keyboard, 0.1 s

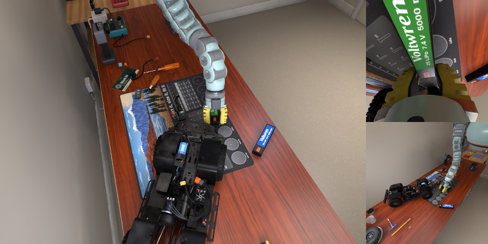R 78 752 588, 0 91 -41, 100 -1 -1, 31. Camera 792, -5 79 61, 100 6 0

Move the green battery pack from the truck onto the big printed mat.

> f5 x27
